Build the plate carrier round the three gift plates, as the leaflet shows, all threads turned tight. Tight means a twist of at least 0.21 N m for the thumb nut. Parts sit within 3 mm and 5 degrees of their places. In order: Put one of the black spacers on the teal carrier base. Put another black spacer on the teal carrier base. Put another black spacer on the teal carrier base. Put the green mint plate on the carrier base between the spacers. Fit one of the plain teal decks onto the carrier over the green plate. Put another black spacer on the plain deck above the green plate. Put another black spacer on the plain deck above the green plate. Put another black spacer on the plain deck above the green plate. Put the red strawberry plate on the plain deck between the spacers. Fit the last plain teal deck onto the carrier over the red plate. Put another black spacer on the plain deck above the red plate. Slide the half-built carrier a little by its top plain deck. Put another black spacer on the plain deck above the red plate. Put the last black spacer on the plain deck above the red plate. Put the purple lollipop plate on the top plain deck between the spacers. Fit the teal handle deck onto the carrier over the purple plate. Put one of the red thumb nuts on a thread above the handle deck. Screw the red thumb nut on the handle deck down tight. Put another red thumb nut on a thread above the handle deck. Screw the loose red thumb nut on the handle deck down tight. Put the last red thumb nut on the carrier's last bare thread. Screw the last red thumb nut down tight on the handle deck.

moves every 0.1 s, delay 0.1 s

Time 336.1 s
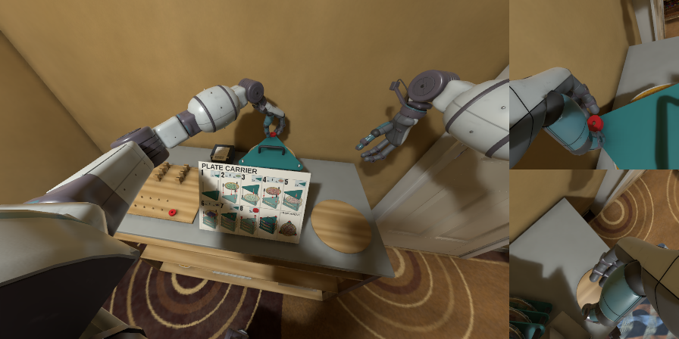C545 R605598376429570491570571505044t522526653i530590654m506590654e648546266 L524614434500600500418500443035t521470653i530414654m506414654e415576350 E522546

L501501500501459500500
L501500501501458501500
L501499502501456501500
L501499501501455501500
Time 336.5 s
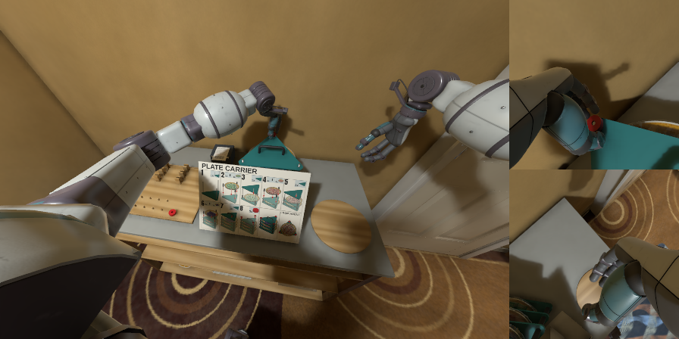C545 R605599376429570491570571504044t522526653i530590654m506590654e648546266 L524614434501600500466500406036t521470653i530414654m506414654e415578349 E522546

L500500501501454501500
L501500501501453502500
L501500501500453502500e551501507
L501499500500457502500
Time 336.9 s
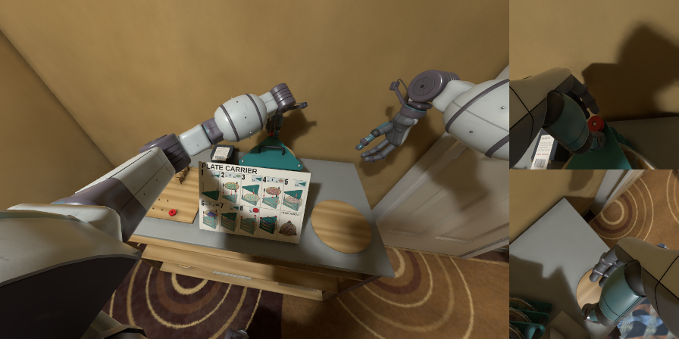C545 R605599376429570491570571505044t522526653i530590654m506590654e648546266 L524615434502600501534500406036t521470653i530414654m506414654e430582351 E522546

L501499500500473503500
L501500499500490503500
L499500500
hold
